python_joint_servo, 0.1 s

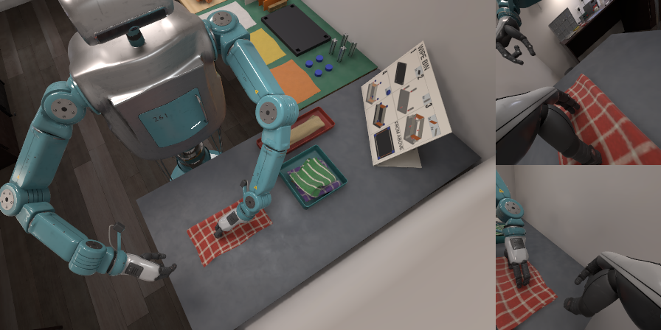R joints 32 57 -34 102 81 -49 6, 488 -237 923, -8 42 -90, 92 38 9, 18, tips 15 24 125, 15 70 125, 6 44 74. L joints 90 3 -141 66 -3 22 89, 456 -14 780, -5 -1 -100, -1 100 -1, 84, tips 15 3 124, 21 -96 126, 4 -96 126. Torso joints 334. Base. Camera 719 -42 1781, -40 19 -90, 52 86 -5
right.servo_j([0.558, 0.986, -0.590, 1.788, 1.409, -0.849, 0.108])
right.gripper.move(0.018)
right.move_thumb(0.015, 0.024, 0.125)
right.move_index(0.015, 0.070, 0.125)
right.move_middle(0.006, 0.044, 0.074)
left.servo_j([1.564, 0.051, -2.463, 1.157, -0.054, 0.391, 1.551])
left.gripper.move(0.084)
left.move_thumb(0.015, 0.003, 0.124)
left.move_index(0.021, -0.096, 0.126)
left.move_middle(0.004, -0.096, 0.126)
torso.move(0.334)
base.move(0.000, 0.000, 0.000)

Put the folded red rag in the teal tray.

right.servo_j([0.559, 0.986, -0.589, 1.787, 1.410, -0.850, 0.108])
right.gripper.move(0.019)
right.move_thumb(0.015, 0.023, 0.125)
left.servo_j([1.536, 0.058, -2.441, 1.135, -0.106, 0.395, 1.575])
left.gripper.move(0.083)
left.move_index(0.021, -0.096, 0.125)
left.move_middle(0.004, -0.096, 0.125)
